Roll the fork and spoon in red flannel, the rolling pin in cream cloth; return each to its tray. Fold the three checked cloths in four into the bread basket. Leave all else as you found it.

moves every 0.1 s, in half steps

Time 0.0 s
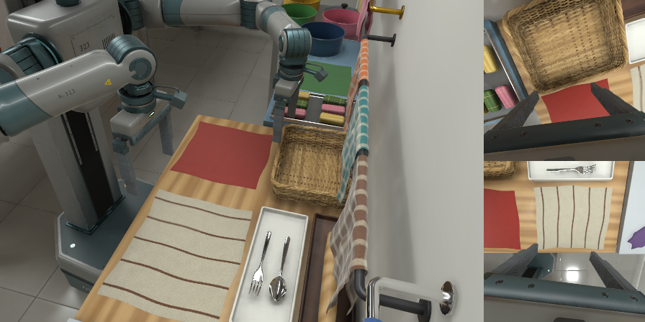C542 R454644401500600500460500408128e380591361 L537668476500600500460500408128e515611558

R498498502 L498498502
B500496501
B501487505
L498498502 B502474510
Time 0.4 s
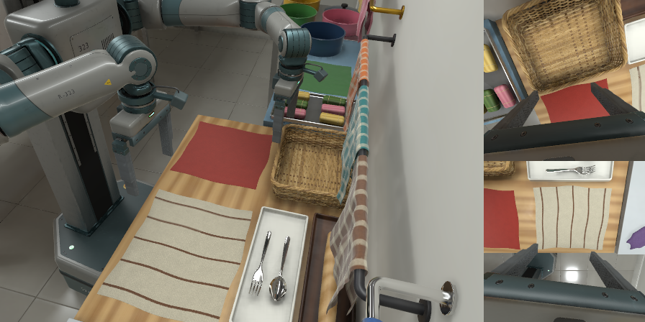C542 R454644399500600500461500408128e380591359 L536668475500600500461500408128e514611556

B504461515
B505450518
B505443520
B505439522
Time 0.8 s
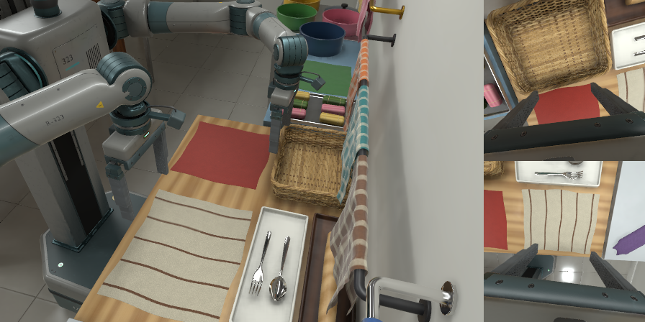C542 R454644382500600500466500406128e382591340 L532668462500600500466500406128e506611544

B506438523
R499496506 B506439523
B505444521
B504451518
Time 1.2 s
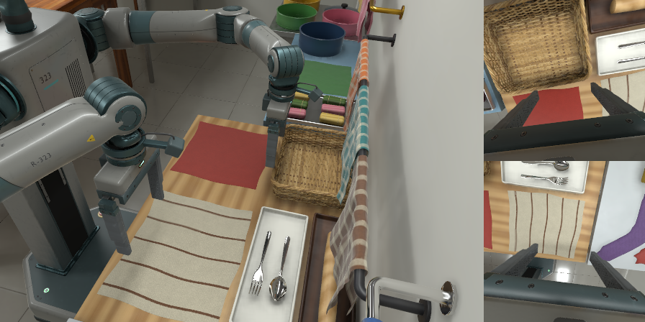C542 R456645363500600501473501404128e387591317 L528668448500600501473500404128e496611529

B504461514
B503473510
B501487505
hold
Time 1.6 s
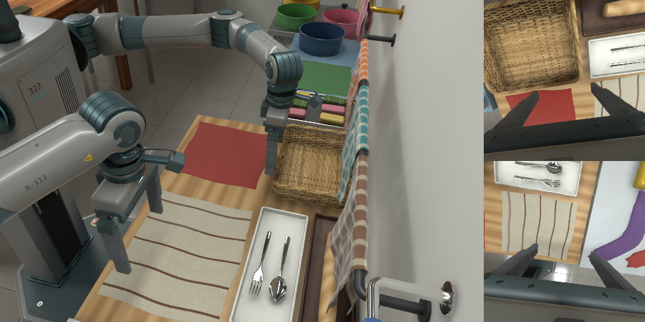C542 R457645356500600501475501403128e390591306 L527668443500600501475501403128e492611521

hold
hold
hold
hold
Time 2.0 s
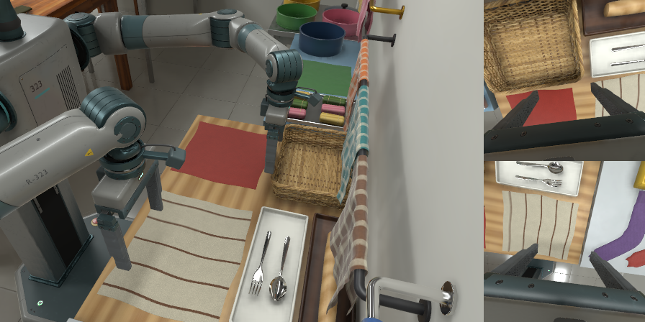C542 R457644357500600500475500403128e390591306 L527668444500600500475500403128e492611521

hold
hold
hold
R509500507500492500496 L497496512500504500497
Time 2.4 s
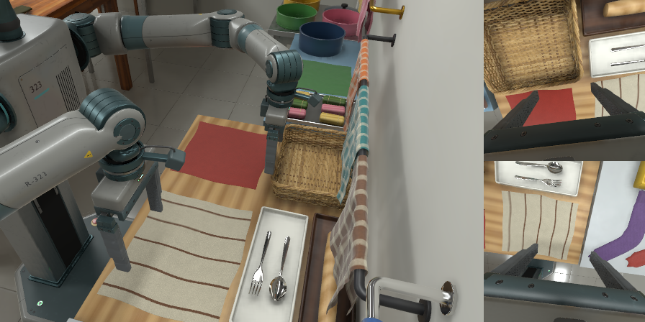C542 R457644356500600500475500403128e390591306 L527668444500600500475500403128e492611521

R521502508500486500491 L494496518500510500493
R533506509500478500500 L493494528500516500500
R541508512500474500493 L491496533500520500495
R547510514498470500500 L488494541500522500500
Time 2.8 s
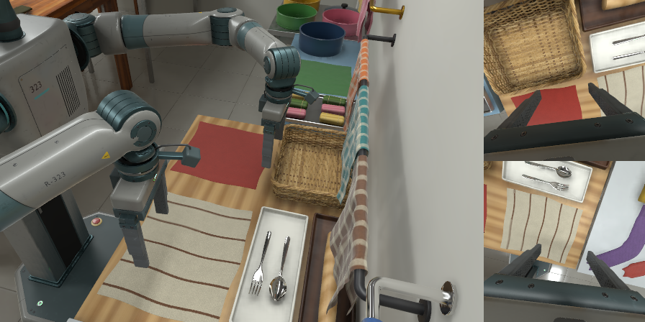C542 R463646358499600501488501401112e394591307 L526668448500600500466500406116e492611525

R551512517498466500493 L486494547500524500494
R555514517500464498500 L485494553500528500500
R559516517500462498492 L483494557500530500493
R563518516500460498500 L481494558500532500500
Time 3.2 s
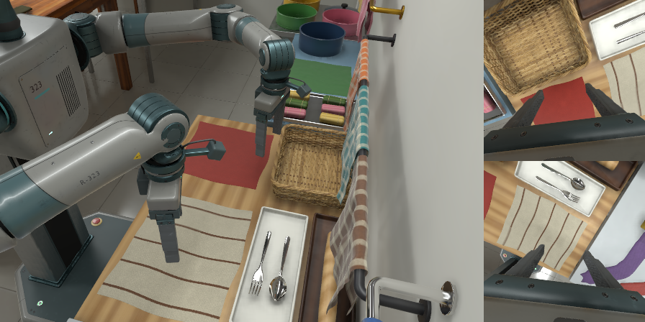C542 R471648360500600500507500400097e403592311 L524667455500600500453501412103e491611533

R565520518498460500493e559506531 L478494560500532502494
R567520518498458498500e559506533 L478496564500534502500
R567522518498458498492 L476496566500534502493
R565522518500458498500 L476496568500536500500
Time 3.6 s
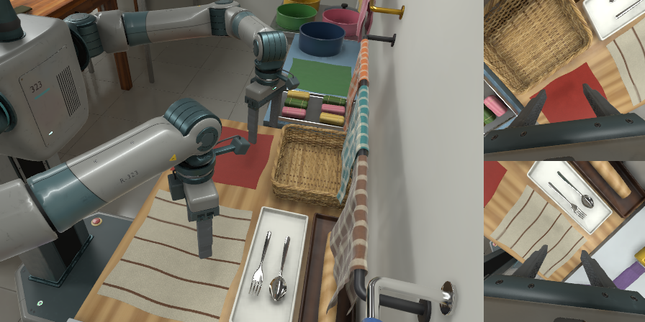C542 R484652363500600500535500406082e412594316 L520666467500600500434500425090e489612544

R565524516500458498493 L474494568500536500494
R563524516500460498500 L474494570500536500500e480498564
R561524516500462498494 L474496570500536500495
R557526515500464500500 L472496568500534500500
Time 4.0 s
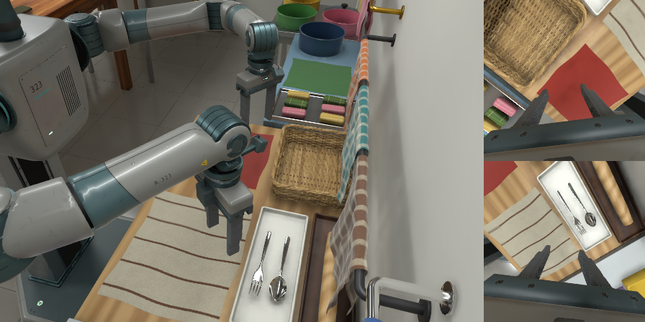C542 R494656365500600500554500416069e421597322 L516666478501600500421500439079e486612557

R555526513498464500493 L470498568500534502494
R553530515498466498500 L465500571500534502500
R555532515500466498494 L463502577500536500494
R555538513500466498500e547520540 L456504582500540500500
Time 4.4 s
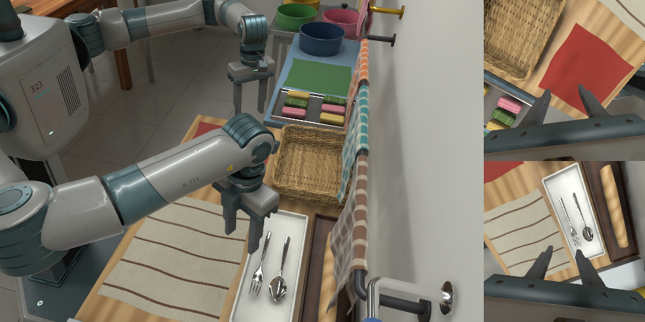C542 R505663368499600500572501431056e429600328 L510666492500600499409500459067e480613569

R557542513500466498493 L450506588500542500494
R557546513498466498500 L445510593502544500500
R557550513500466498494 L441510597502544500494
R555552513500466498500 L441512597502544502500
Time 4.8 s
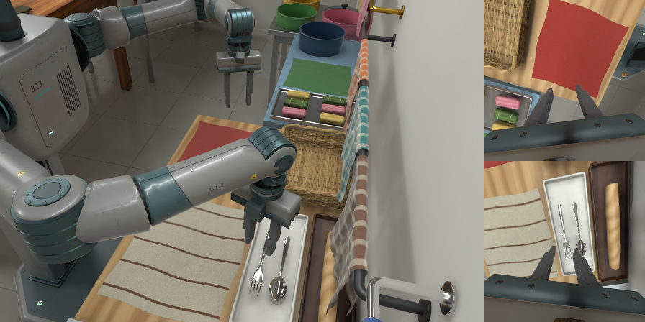C542 R516671371500600500585500447043e437604335 L501668508501600500401501485055e471615584

R553552513500466498495 L439512595500544502495
R549548510498468498500 L442512591500542502500
R545546510498472498496 L444512585500540500496
R539542508498474498500 L449510578502534500500
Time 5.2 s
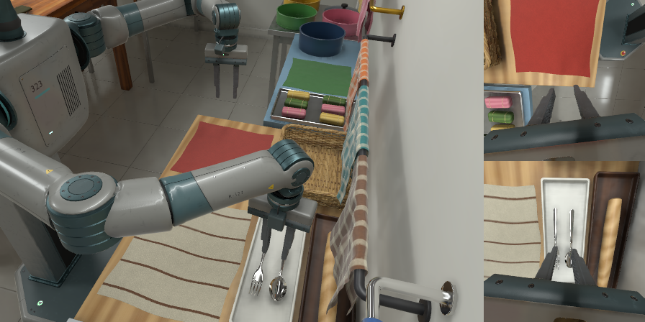C542 R524680373500600500593500464034e443610343 L491671524500600499400500510046e458617599

R535538507500478500500 L454508568502530500500
R528530505500482500500 L461506555502524502500
R520524504500488498500 L470506541500520502500
R512514503500492498500 L482504524
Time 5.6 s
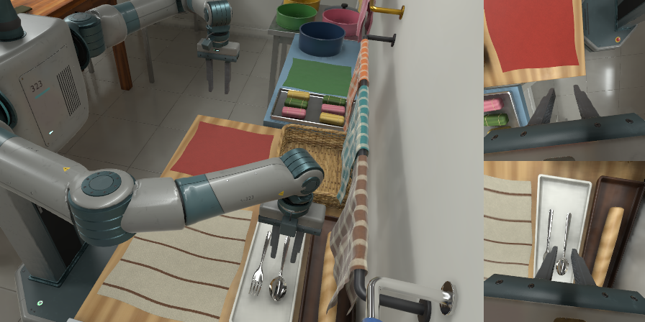C542 R529685374500600500597500474034e448614349 L485672533500600500403500524046e447618607

R504504498500496498497 L489500511500506500497
R500500498500500500497 L496498502500502500497
hold
R496498500500500500500
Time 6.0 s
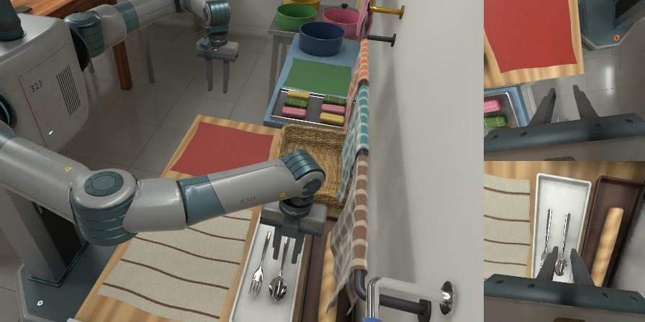C542 R530686374500600500597500475031e448615350 L485672534500600499403500525043e445618608

hold
hold
L496496498
hold
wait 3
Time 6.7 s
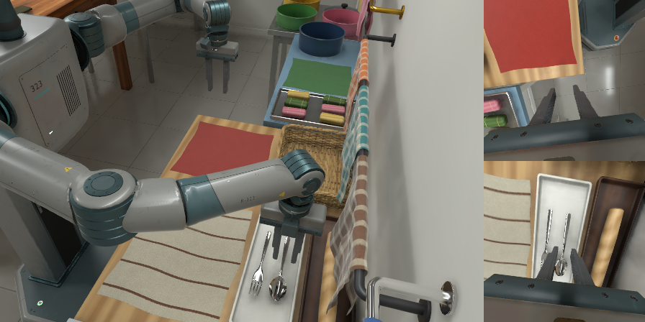C542 R530686374500600500597500475031e448615349 L484672534500600499403500525043e445618608

hold
R496496498 L496496498
hold
L496496498
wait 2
R496510500
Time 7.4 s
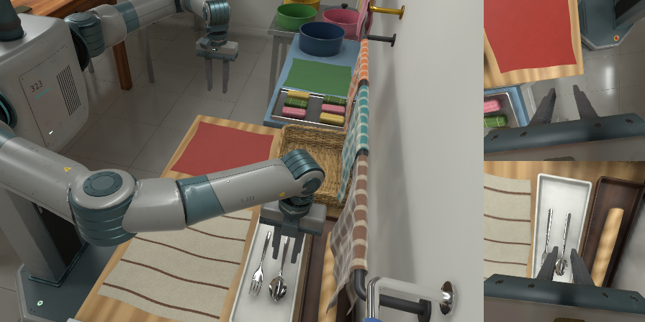C542 R530685374500600500597500475031e448615349 L484672534500600499403500525043e445618608

R494520499
R494534499e502514504
R494540497 Le505496494
R496538500
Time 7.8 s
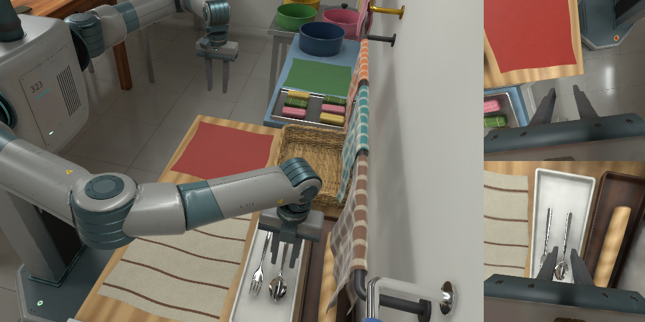C542 R529691374500600500597500475031e448616349 L484672534500600499403500525043e445618608

R496530500
R496518500
hold
R496500498
hold
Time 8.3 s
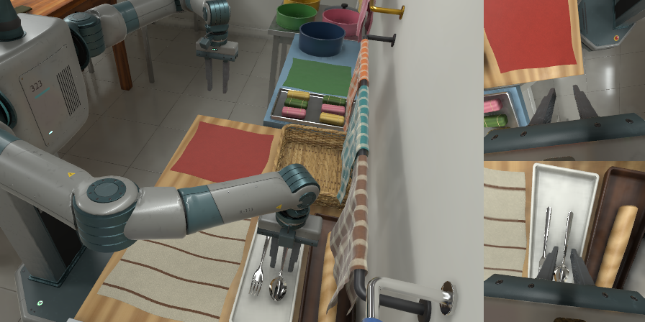C542 R529694374500600500597500475031e448618349 L484672534500600499403500525043e445617608

hold
R498500500
R498502500
R498506500
R496506498
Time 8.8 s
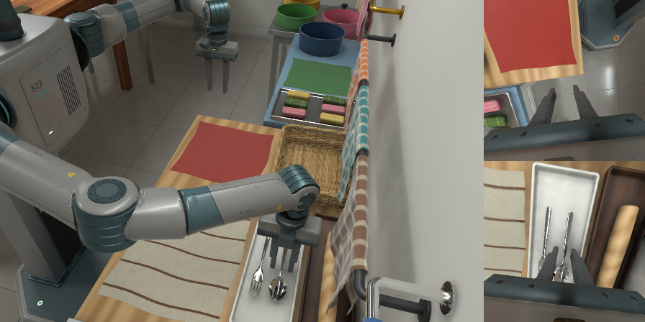C542 R529695374500600500597500475031e448619349 L484672534500600499403500525043e445618608

R496508498
R496506498
R498508500
R498506500
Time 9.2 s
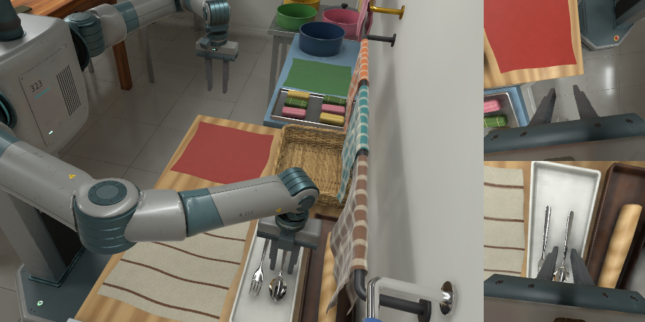C542 R529697374500600500597500475031e448619349 L484672534500600499403500525043e445618608

R498506500
hold
hold
R496500500500500500493
R496498500500500500469
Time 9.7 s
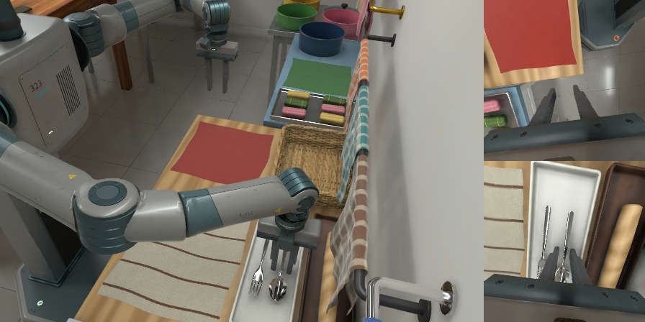C542 R529697374500600500597500475012e448620349 L484672534500600499403500525043e445618608

hold
hold
hold
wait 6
R498478500
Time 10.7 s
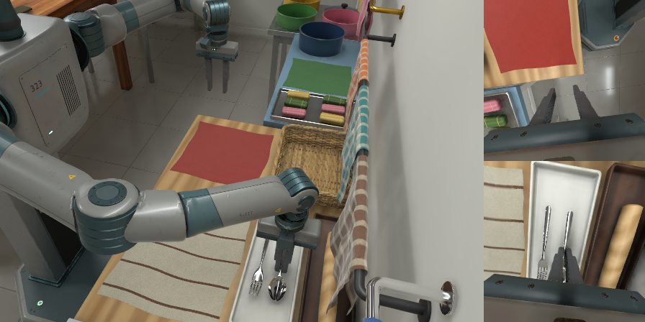C542 R529697374500600500597500475007e448620349 L484672534500600499403500525043e445618608

R496456502
R496434504
R491428505
R491436505
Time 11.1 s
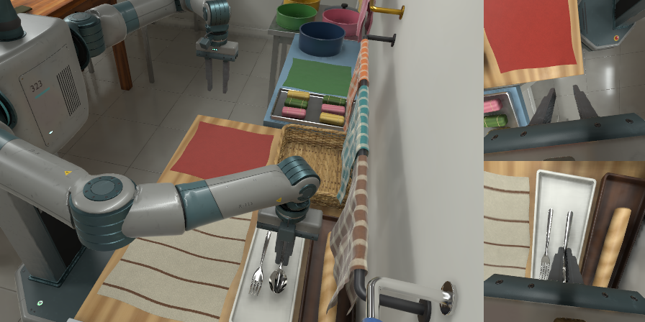C542 R529688374500600500597500475007e447615348 L484672534500600499403500525043e445618608

R489452509
R484468519
R477478530
R468484543
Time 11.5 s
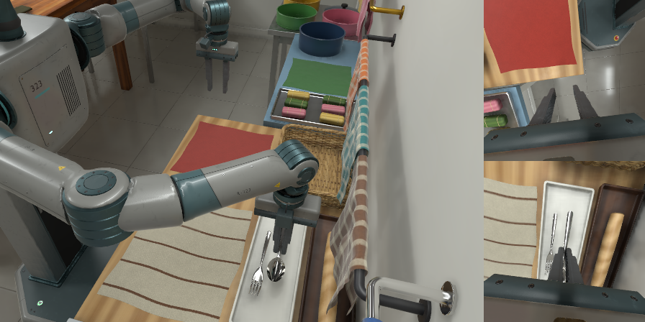C542 R527682377500600500597500475007e447612347 L484672534500600499403500525043e445618608

R461486555e496490496
R454486568e496484498
R449488576
R444490585
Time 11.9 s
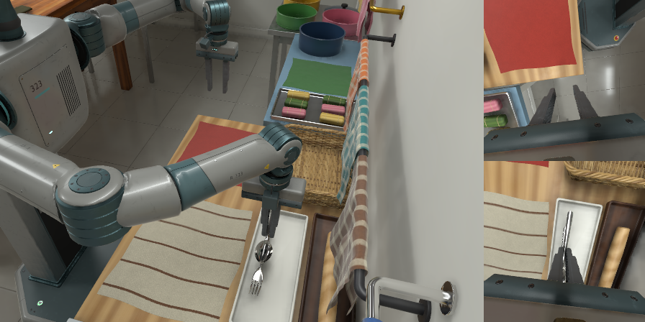C542 R520680388501600499597499475007e445609346 L484672534500600499403500525043e445618608

R442492591
R439492595
R439492597
R439492599e516492528
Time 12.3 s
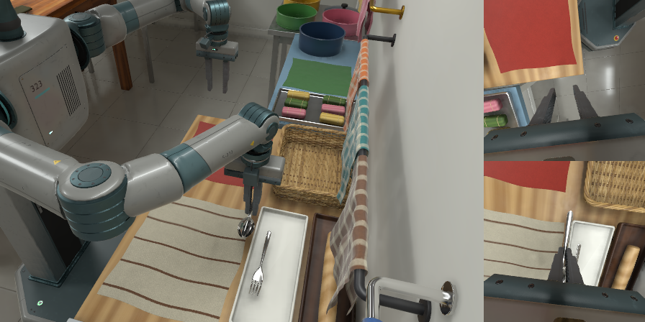C542 R510679405500600499597500475007e446608347 L484672534500600499403500525043e445618608

R443494599e519492534
R445494595e521492538
R449496594e522496542
R454498590e522496544
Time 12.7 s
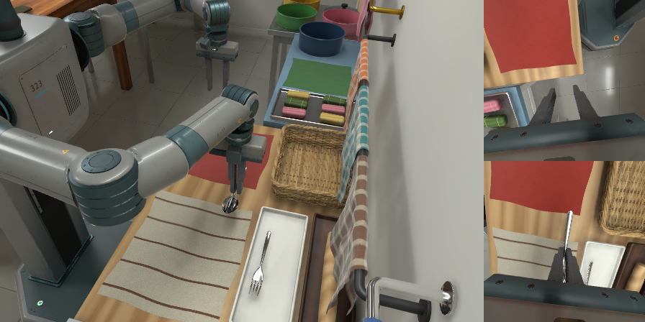C542 R501678420500600499597500475007e450606353 L484672534500600499403500525043e445618608

R458500589
R460504591
R459510595
R461514599
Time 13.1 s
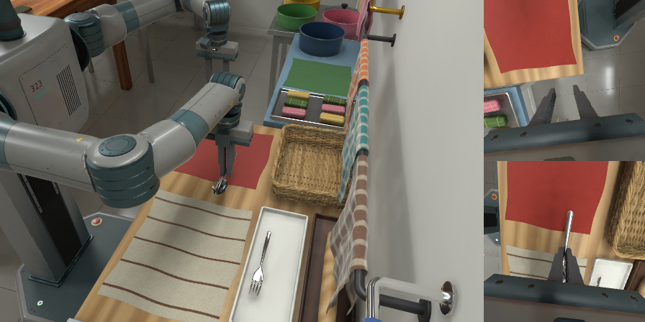C542 R494679437500600499597500475007e454606363 L484672534500600499403500525043e445618608

R461518603
R462520605e527506581
R462522605e525508583
R465522601
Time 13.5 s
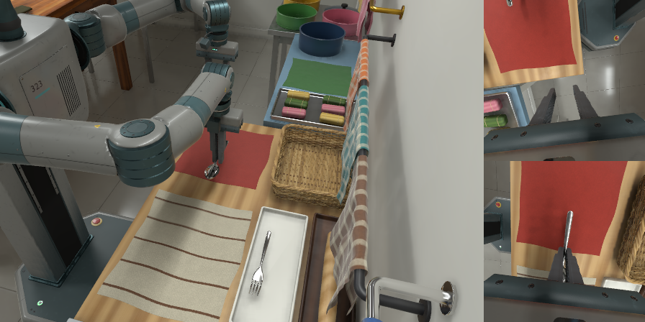C542 R488682453500600499597500475007e459607376 L484672534500600499403500525043e445618608

R465522599
R468524591
R470524586
R475522576
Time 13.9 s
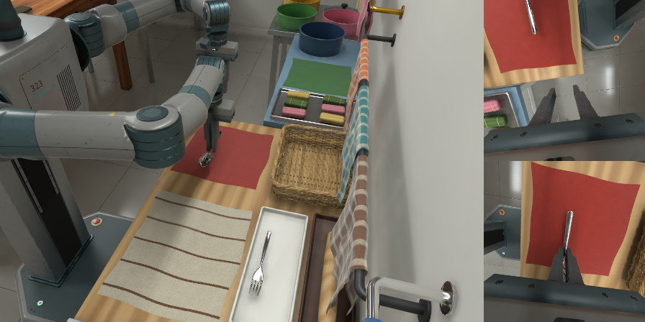C542 R482687472500600499597500475007e462610390 L484672534500600499403500525043e446618608

R478518568
R483514555
R486510541
R490506523
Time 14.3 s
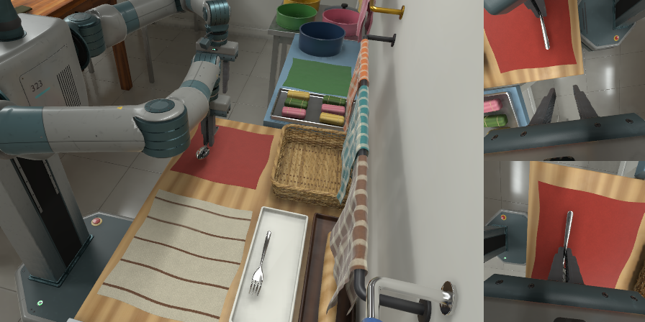C542 R479690482500600499597500475007e462613400 L484672534500600499403500525043e446618608

hold
hold
hold
R498508500
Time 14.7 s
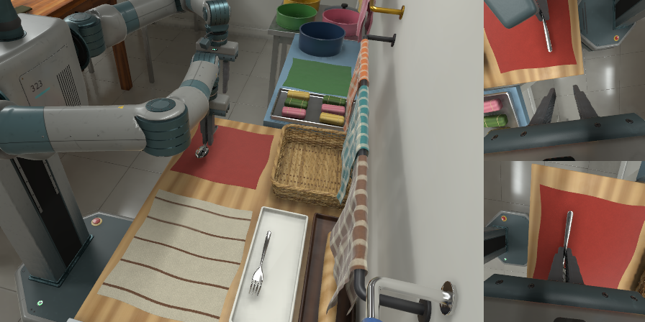C542 R478691484500600500597500475007e463613401 L484672534500600499403500525043e446618608

R500518500
R500526498e501514508
R500526498e500510502
R498518498e500506502
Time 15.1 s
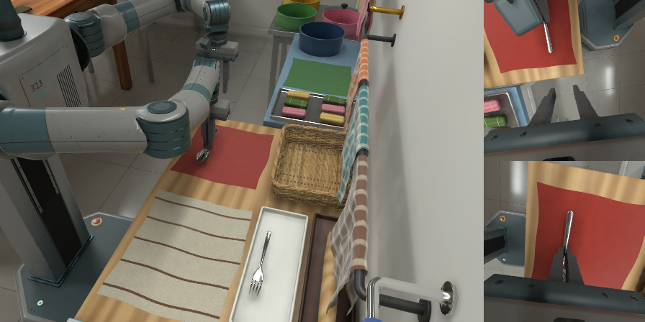C542 R479695484500600500597500475007e463615402 L484672534500600499403500525043e446618608

Re500510500
hold
hold
hold
hold
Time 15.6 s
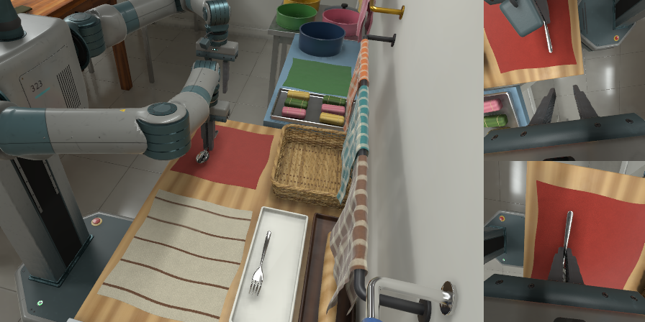C542 R479696484500600500597500475007e463616401 L484672534500600499403500525043e446618608

hold
R498502500
R498504500
R498506500
R498506498
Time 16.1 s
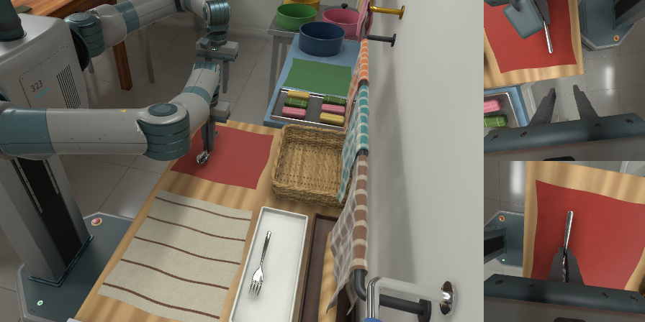C542 R479697484500600500597500475007e463616402 L484672534500600499403500525043e446618608

R496506498
R496504498
R498504500
R498504500
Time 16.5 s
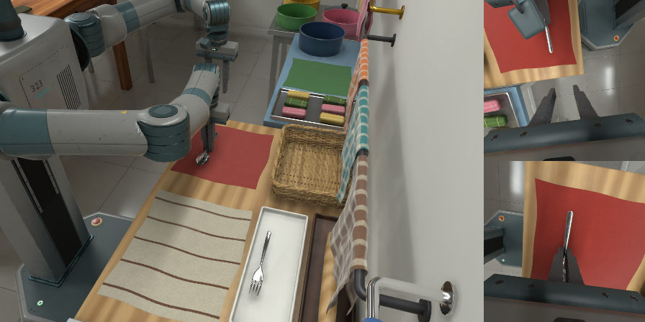C542 R479698484500600500597500475007e463617402 L484672534500600499403500525043e446618608

hold
R498498498
hold
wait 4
R498496500500500500510
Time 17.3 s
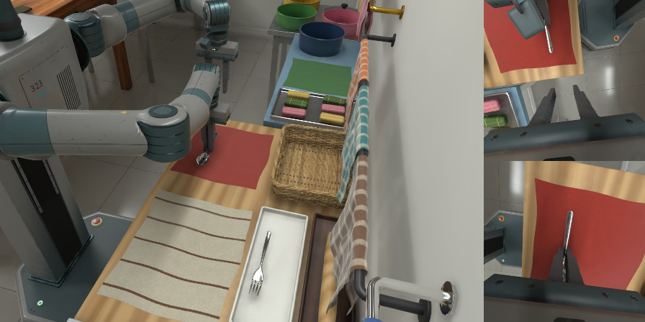C542 R479698484500600500597500475007e463617402 L484672534500600499403500525043e446618608

R498496500500500500516
hold
hold
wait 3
R498478498
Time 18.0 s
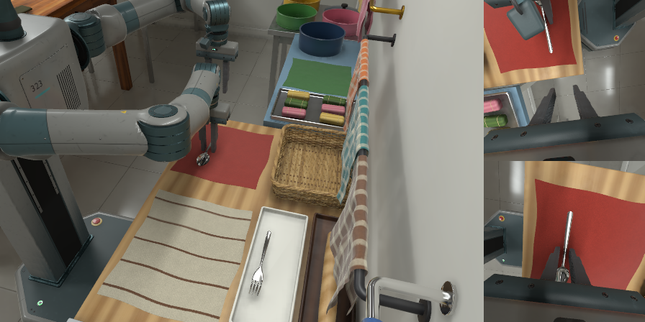C542 R479698484500600500597500475023e463617402 L484672534500600499403500525043e446618608

R498460496
R499444494
R499442490500500500503
R501450488
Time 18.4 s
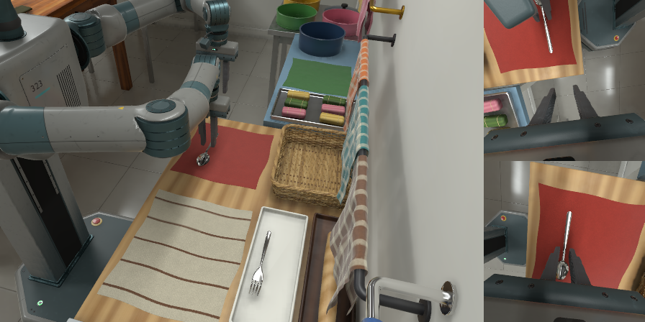C542 R479690483500600500597500475023e463613401 L484672534500600499403500525043e446618608

R504462482
R507474470
R512480461
R515482447
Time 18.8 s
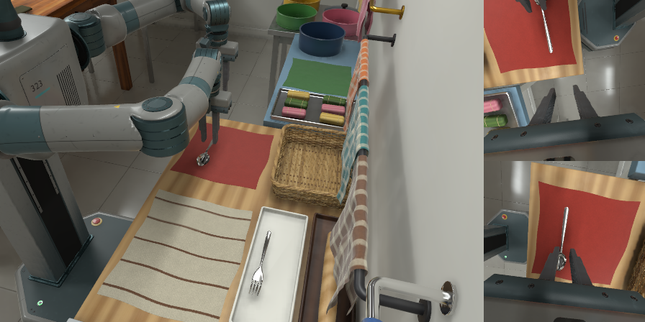C542 R480685479500600500597500475026e462610397 L484672534500600499403500525043e446618608

R518484435
R521484424e491488439
R524484416
R524486408
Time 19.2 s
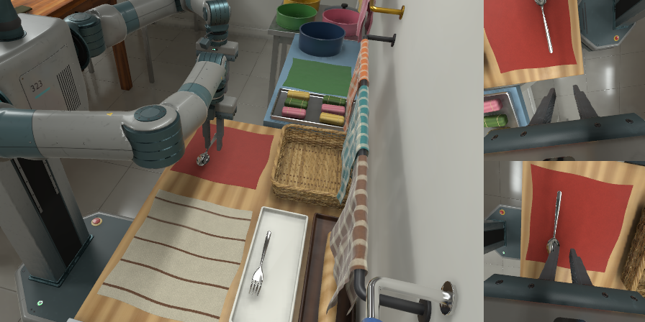C542 R484682467500600500597500475026e461608386 L484672534500600499403500525043e446618608

R527488402
R529488396
R532490392500500500503
R532490390e473496421
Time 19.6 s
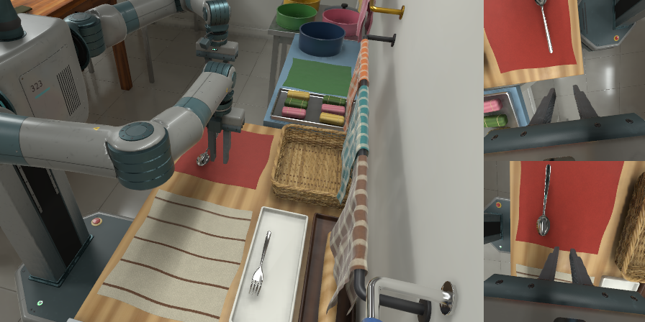C542 R490681450500600500597500475029e457608371 L484672534500600499403500525043e445618608

R532492390
R532492392
R531492396
R533494401
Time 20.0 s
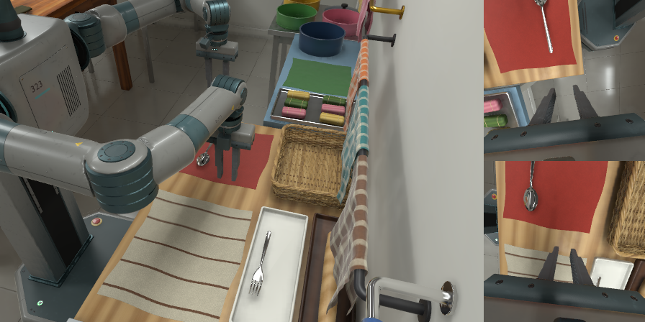C542 R496680432499600500597501475029e452608358 L484672534500600499403500525043e445618608

R533496405
R531500406
R530502408e478502460
R533508407
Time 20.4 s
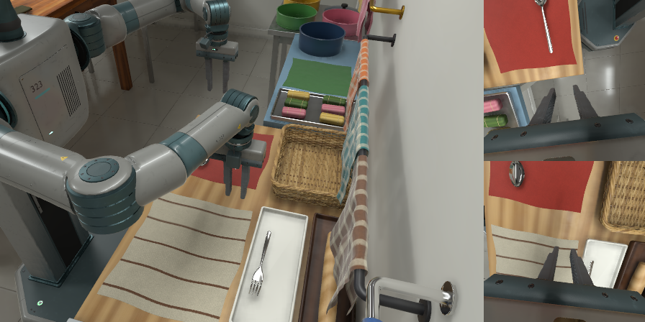C542 R502680416499600500597501475029e448609350 L484672534500600499403500525043e445618608

R535514405
R537522401
R537526401
R537528403
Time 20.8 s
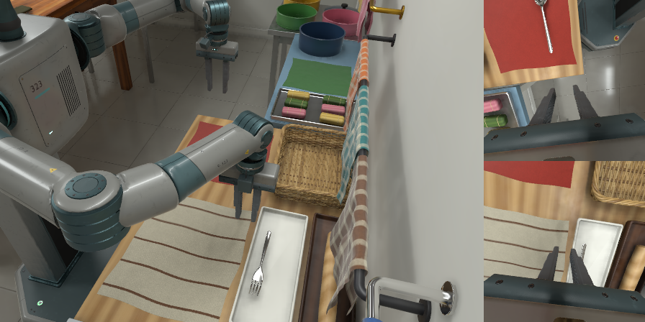C542 R509683399499600500597501475029e444611343 L484672534500600499403500525043e445618608

R537528407498500498500
R534526415e491514487
R529526426
R524520440
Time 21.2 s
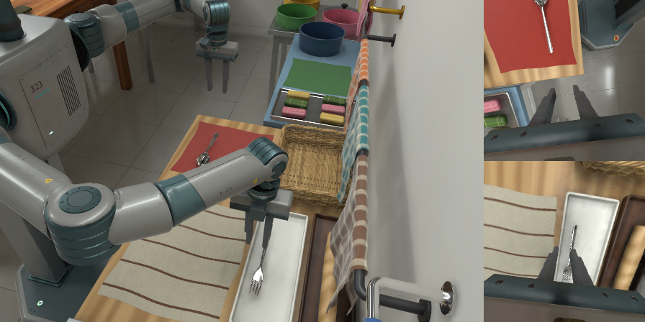C542 R515688384500600500597500475029e442614340 L484672534500600499403500525043e445618608

R516516455
R510508473
R503502486
hold
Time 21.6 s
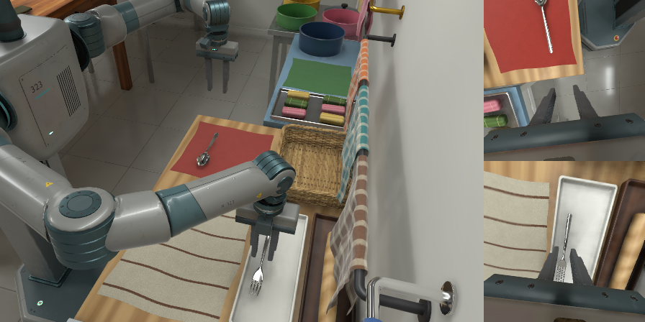C542 R518690378500600500597500475029e442616340 L484672534500600499403500525043e445618608

hold
hold
R498508500500500500496
R498518500500500500494
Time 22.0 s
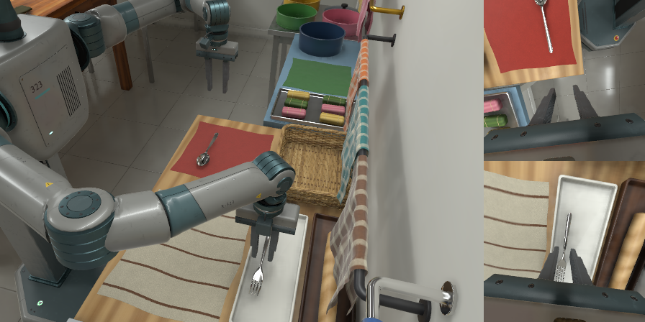C542 R518691378500600500597500475027e442616340 L484672534500600499403500525043e445618608

R498526500
R498526498
R498516498
hold
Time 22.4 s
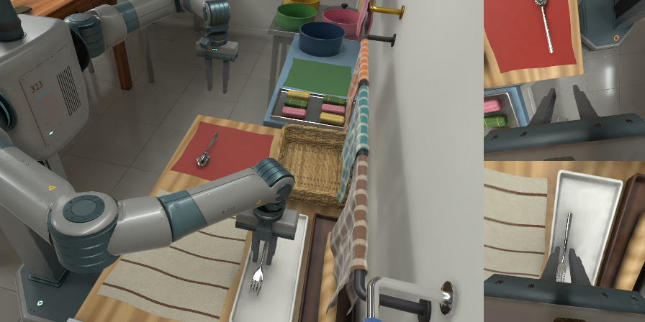C542 R518695378500600500597500475023e442618340 L484672534500600499403500525043e445618608

hold
hold
R496500500500500500478
hold
hold
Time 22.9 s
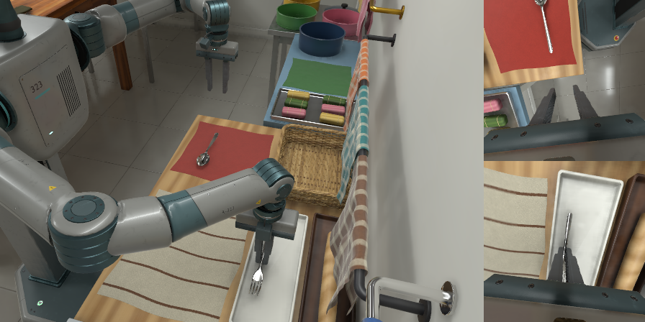C542 R518695378500600499597500475007e442619340 L484672534500600499403500525043e445618608

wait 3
R496478500
R496458502
R495436506
R493432509e503462506
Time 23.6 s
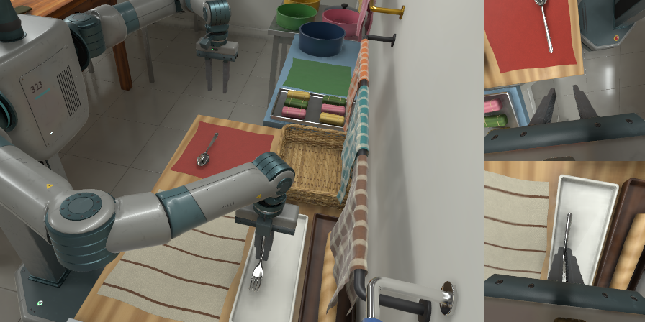C542 R517691378500600500597500475007e442616340 L484672534500600499403500525043e445618608

R489444513
R486460519
R481474530
R478480542
